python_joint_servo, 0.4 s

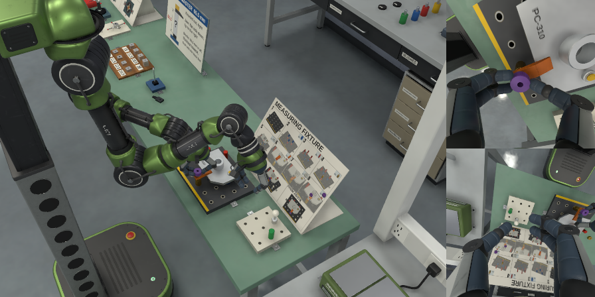R joints 29 4 123 -24 -95 -149, 423 -464 318, 0 0 -100, -36 93 0, 28, tips 0 -23 146, 12 22 146, -12 22 147. L joints -54 9 78 -21 -52 -146, 397 -161 83, -1 1 -100, 89 -46 -1, 22, tips 0 21 130, 12 -19 130, -12 -18 130. Torso joints 791. Base. Camera -77 -1159 1367, 35 60 -72, 86 -50 0
right.servo_j([0.509, 0.078, 2.154, -0.422, -1.650, -2.608])
right.gripper.move(0.028)
right.move_thumb(0.000, -0.023, 0.146)
right.move_index(0.012, 0.022, 0.146)
right.move_middle(-0.012, 0.022, 0.147)
left.servo_j([-0.942, 0.150, 1.355, -0.373, -0.907, -2.544])
left.gripper.move(0.022)
left.move_thumb(0.000, 0.021, 0.130)
left.move_index(0.012, -0.019, 0.130)
left.move_middle(-0.012, -0.018, 0.130)
torso.move(0.791)
base.move(0.000, 0.000, 0.000)

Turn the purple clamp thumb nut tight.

right.servo_j([0.510, 0.078, 2.154, -0.421, -1.649, -2.609])
left.servo_j([-1.019, 0.298, 1.154, -0.703, -1.411, -1.578])
left.gripper.move(0.031)
left.move_thumb(0.000, 0.025, 0.130)
left.move_index(0.012, -0.023, 0.130)
left.move_middle(-0.012, -0.023, 0.131)
